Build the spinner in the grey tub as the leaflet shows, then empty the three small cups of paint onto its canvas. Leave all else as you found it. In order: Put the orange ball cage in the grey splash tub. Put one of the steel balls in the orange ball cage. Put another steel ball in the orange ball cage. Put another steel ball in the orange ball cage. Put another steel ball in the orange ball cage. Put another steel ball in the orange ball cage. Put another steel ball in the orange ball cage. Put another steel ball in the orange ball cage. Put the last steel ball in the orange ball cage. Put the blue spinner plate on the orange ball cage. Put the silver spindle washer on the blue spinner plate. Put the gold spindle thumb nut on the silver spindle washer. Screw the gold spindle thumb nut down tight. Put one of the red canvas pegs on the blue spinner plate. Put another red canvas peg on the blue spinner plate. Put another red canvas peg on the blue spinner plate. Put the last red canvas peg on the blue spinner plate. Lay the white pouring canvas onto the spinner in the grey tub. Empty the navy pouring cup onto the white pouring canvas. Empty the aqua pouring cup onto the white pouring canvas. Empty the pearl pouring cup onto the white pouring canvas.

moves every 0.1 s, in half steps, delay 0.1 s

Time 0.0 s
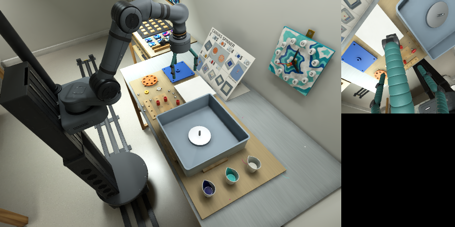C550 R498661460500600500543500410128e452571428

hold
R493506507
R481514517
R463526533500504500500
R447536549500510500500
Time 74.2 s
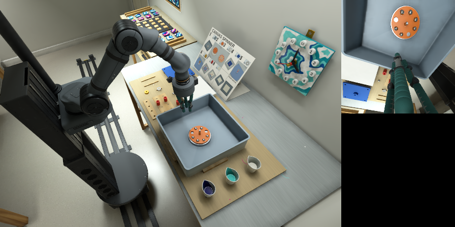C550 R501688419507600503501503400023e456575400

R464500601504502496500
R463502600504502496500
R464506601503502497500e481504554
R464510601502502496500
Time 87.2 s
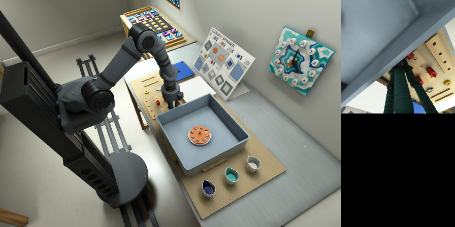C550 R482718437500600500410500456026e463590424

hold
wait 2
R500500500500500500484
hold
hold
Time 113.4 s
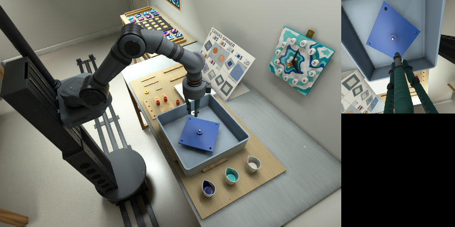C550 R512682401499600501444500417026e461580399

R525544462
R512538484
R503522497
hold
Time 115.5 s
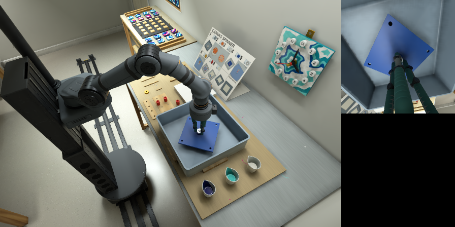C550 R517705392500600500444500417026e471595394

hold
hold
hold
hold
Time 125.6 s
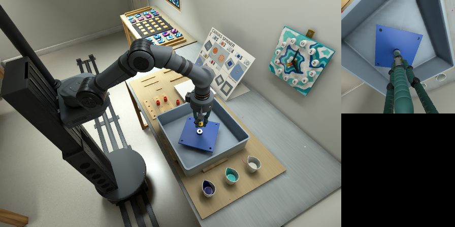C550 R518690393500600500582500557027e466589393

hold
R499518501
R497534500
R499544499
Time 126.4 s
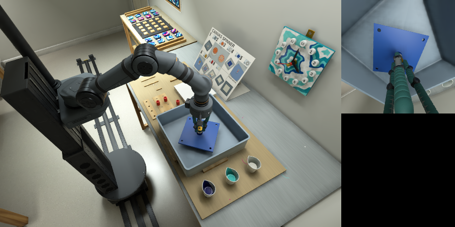C550 R517701392500600500582500557027e469594392

R499512501
R499508501
hold
hold
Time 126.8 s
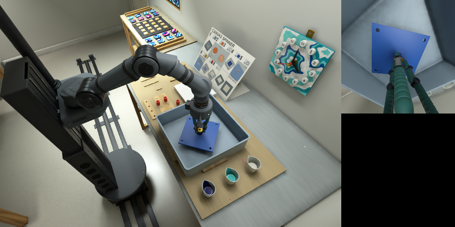C550 R517702392500600500582500557027e469595392

R499506501500520500500
R499506501500542500500
R499506501501572501500
R499506501501598501500
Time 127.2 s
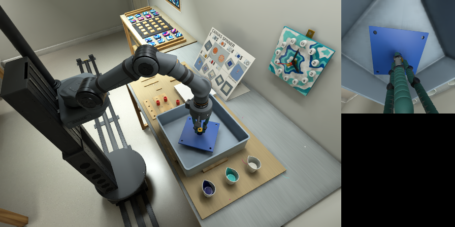C550 R517702392500600500590499544027e469595393

R499506501501610501500
R499506501501614501500
R499506501501614501500
R499506501501612501500
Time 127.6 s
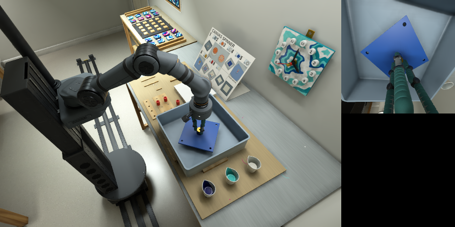C550 R517702392500600500595500469027e470594393

R499506501501612501500
R499506501501614501500e503502500
R499504501501614501500
R499504501503612500500
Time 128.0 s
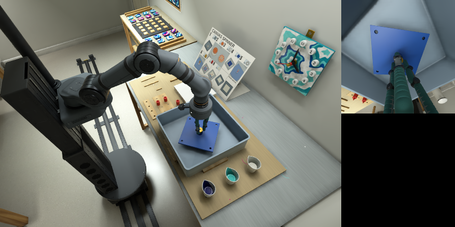C550 R517702392500600500541500409027e471593394

R499504501503612500500
R499504501501614501500
R497504500501614501500
R497504500500612500500
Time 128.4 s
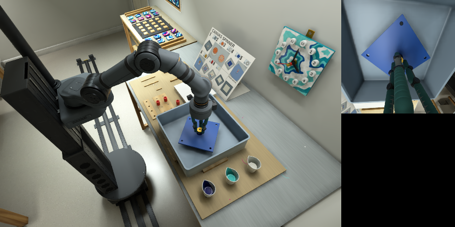C550 R517702392500600500460500408027e471593395

R497504500501612501500
R497504500503614500500e500500497
R497504500500614500500
R497504500501614501500
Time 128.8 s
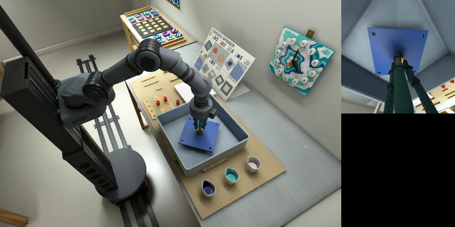C550 R517703392500600500405500467027e472592396

R497504500501614501500
R497504500501612501500
R497504500501612501500
R496504501501608501500
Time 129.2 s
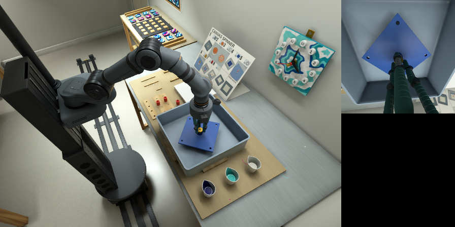C550 R518703392500600500412500548027e472592398

R496504501501586501500
R496504501501560501500
R496504501501532501500
hold
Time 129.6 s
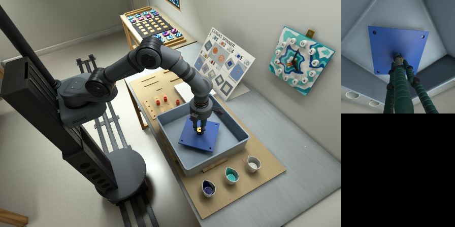C550 R518703392500600500457500590027e473591399

hold
R496504501501502501510
hold
hold
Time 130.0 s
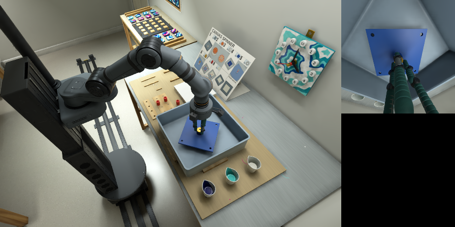C550 R518703392500600500462500592029e473591399

hold
R500498500500496500500
R500500500500480500500
R500500500500460500500
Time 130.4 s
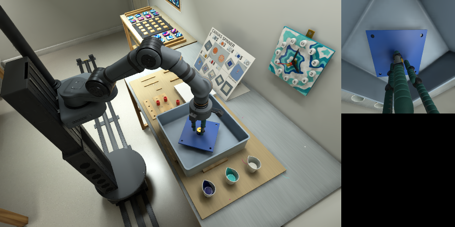C550 R517703392499600500461499592038e473592399

R500500500501430499500
R501500499501404499500
R500500500500392500500
R500500500499390499500e495502488
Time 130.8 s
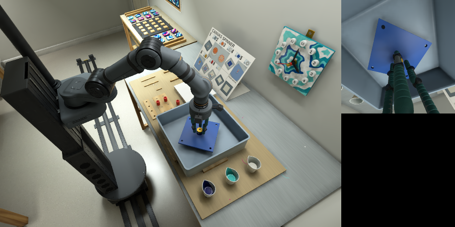C550 R517703392500600501422499563038e473592398

R500500500499390499500
R500500497500390500500
R501500501501390501500
R501500501500390500500
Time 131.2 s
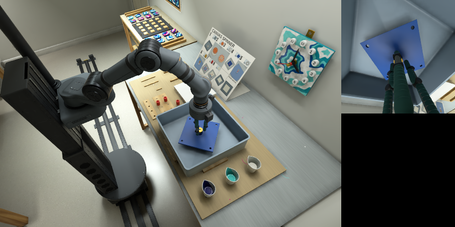C550 R517703392500600500401500486038e472592396

R500500500500390500500
R499500499500390500500
R500500500500390500500
R500502500500390500500
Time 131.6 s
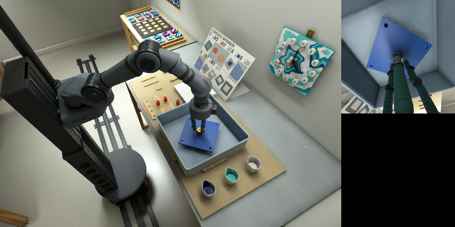C550 R517703392500600500443500418038e471593395

R500500500500390500500
R500500500501390501500
R500500500500390500500
R500500500500390500500
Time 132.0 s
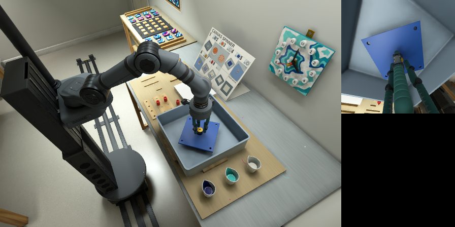C550 R517703392500600500522500402038e471593394

R500500500500390500500
R500500500500390500500
R500500500500388500500e493508493
R500500500500390500500
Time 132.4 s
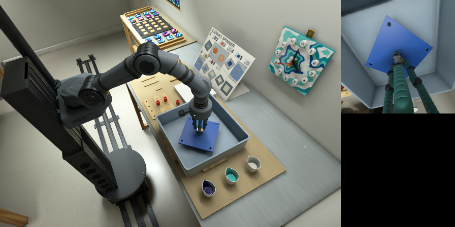C550 R517703392500600500586500449038e470594394

R499500499500390500500
R500500500500394500500
R501502501500416500500
R500500500500444500500
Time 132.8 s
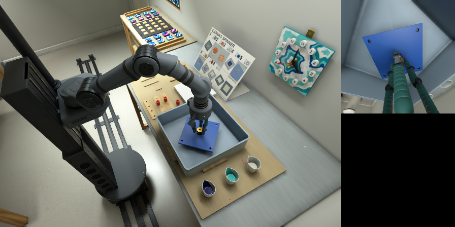C550 R517703392500600500596500528038e469595393

R500500500500472500500
R500502500
hold
R500500500500500500500
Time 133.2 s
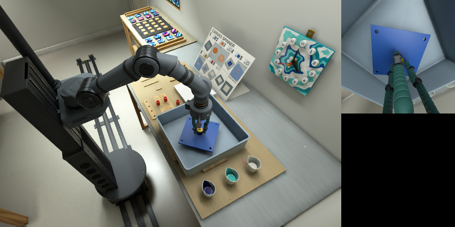C550 R517703392500600500585500552038e469595393

R500500500500500500481
hold
hold
hold
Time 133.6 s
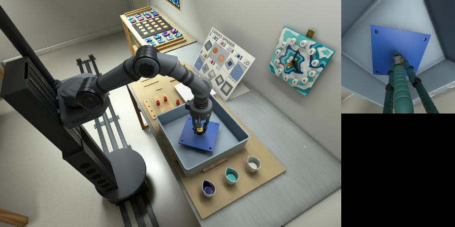C550 R517703392500600500585500552031e470595393

hold
hold
R496498501500502500500
R496498501500518500500
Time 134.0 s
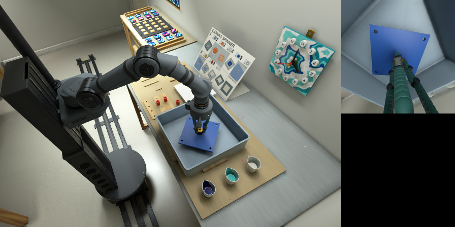C550 R517704392500600500585500552027e470595393

R496498501500540500500
R496498501500568500500
R497498503501592501500
R497498503501604501500
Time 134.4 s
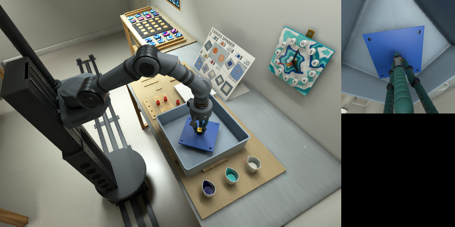C550 R517704392500600500598500518027e470595393

R497498503500606500500
R497498503501604501500
R497498503501606501500
R497498503500606500500e499502499
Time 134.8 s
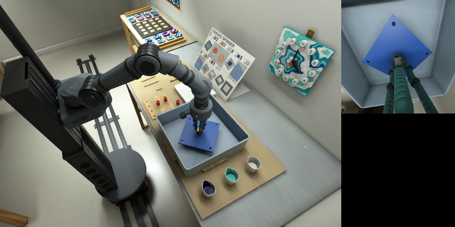C550 R517704392500600500583500444027e470594394

R497498503501606499500
R499498501503606500500
R499498501501604501500
R499498501500604500500
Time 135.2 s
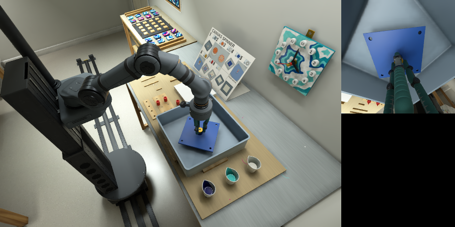C550 R517704392500600500519500402027e470594394

R499498501500604500500
R499498501501604501500
R499498501500604500500
R499498501500604500500
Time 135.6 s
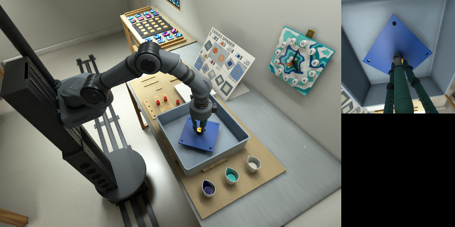C550 R517704392500600500445500416027e471593395

R499498501501604501500
R499498501500606500500
R499498501500606500500
R499498501501604499500
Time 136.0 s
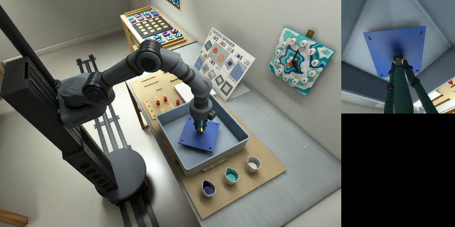C550 R517704392500600500402500480027e472592396

R497498500501604499500
R497498500501604501500
R497498500501604501500
R497498500501604501500
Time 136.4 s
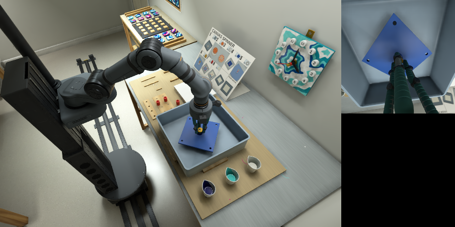C550 R517704392500600500416500554027e473592398

R497498500501600501500
R497496500500580500500
R497496500500554500500
R497496500501528501500e498500491
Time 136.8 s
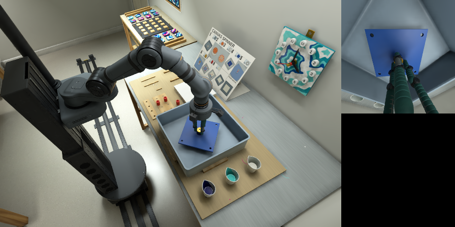C550 R518704392500600500466500594027e473592399

hold
hold
hold
R497496500500500500510
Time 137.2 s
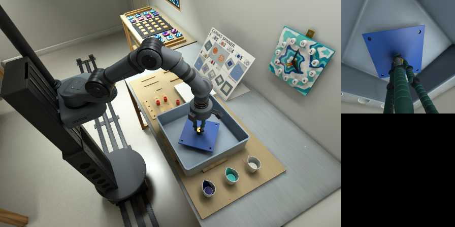C550 R518704392500600500473500596027e473592398

hold
hold
hold
R500502500501488501500
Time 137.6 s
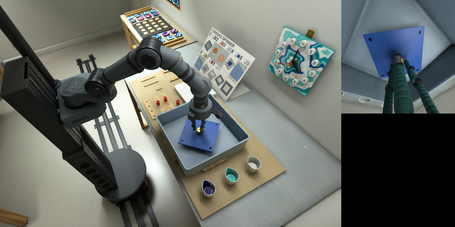C550 R517703392500600500474500596037e473591398

R500502500500472500500
R500500500500448500500
R500500500500420500500
R500500500500400500500
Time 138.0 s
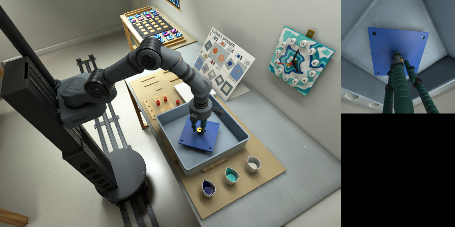C550 R517703392500600500447500585038e473592398

R500500500501396499500
R500500500501396499500
R500500500500396500500
R500500500500394500500
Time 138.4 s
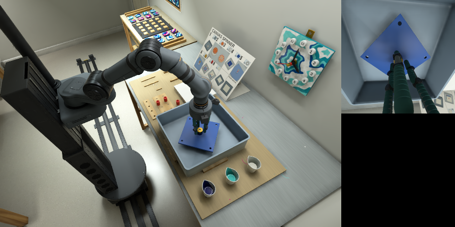C550 R517703392500600501403500523037e472592397

R500500500500394500500
R500500500500396500500
R500500500500396500500
R500500500500396500500
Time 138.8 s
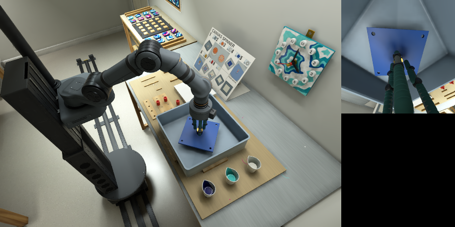C550 R517703392500600500415500448037e472592396

R500500500500396500500
R500500500500396500500
R500500500500396500500
R501500499500396500500
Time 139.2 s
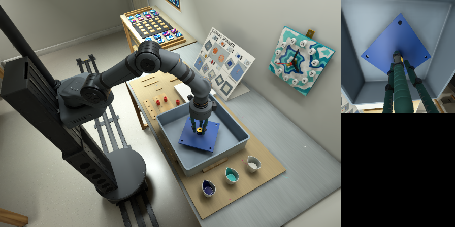C550 R517703393500600500476500403037e471593395

R500500500500394500500e494510490
R499500499500394500500
R499498499500396500500
R500500500500396500500
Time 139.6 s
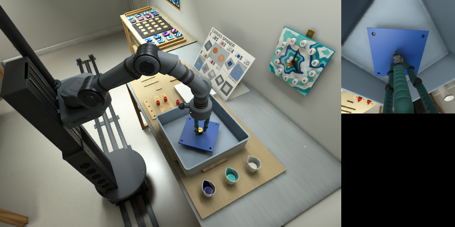C550 R517703392500600500552500414037e470594394

R501502501500396500500
R500500500500396500500
R500500500500396500500
R500500500500396500500
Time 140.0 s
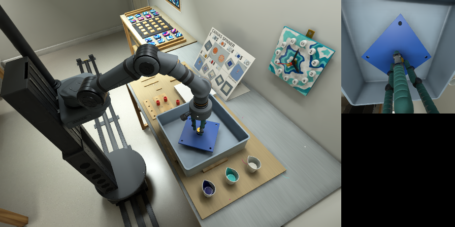C550 R517703392500600500597500475037e470595393

R500500500500394500500
R500500500500408500500
R500500500500434500500
R500500500500460500500
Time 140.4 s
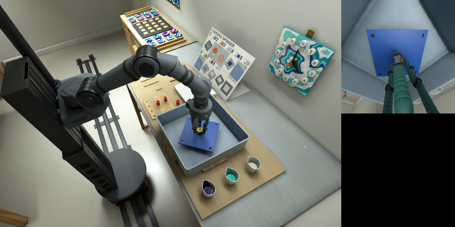C550 R517703392500600501590500544037e469595393

hold
R500502500500496500500
hold
R500500500500500500481
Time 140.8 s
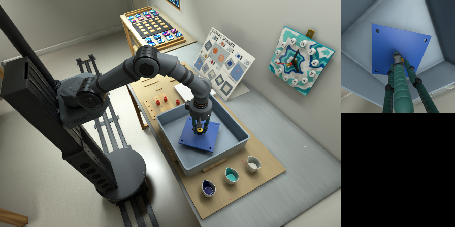C550 R517704392500600501583500555037e469595392

hold
hold
hold
hold
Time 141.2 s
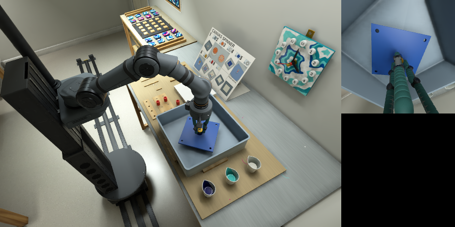C550 R517704392500600501583500555028e470595392

hold
hold
hold
R499500501500510500500
